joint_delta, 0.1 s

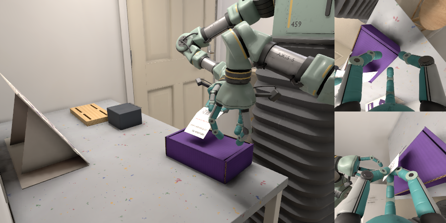R joints 50 52 -115 135 -30 -71 -55, 389 -100 151, 78 55 -29, -30 -8 -95, 0, tips 0 -8 146, 5 4 146, -6 4 146. L joints 54 20 -63 105 113 -133 23, 438 50 136, -5 -9 -99, 14 99 -9, 44, tips 0 30 146, 26 -15 147, -26 -15 147. Torso joints 487. Base. Camera 866 495 416, -44 -84 -33, -88 48 -3

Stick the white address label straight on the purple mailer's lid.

R500499500499501501500500t500508496i491494494m511493493 L500500501499500500499501t500500500i500500500m500500500 B500500500
